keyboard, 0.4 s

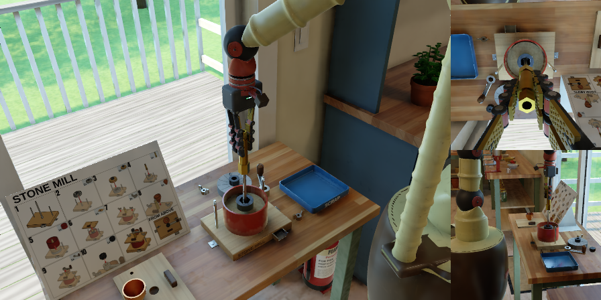R 18 587 879, -1 100 -1, -82 -1 -57, 22. Camera 892, -3 56 83, 100 5 0

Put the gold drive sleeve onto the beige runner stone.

> f10 x10
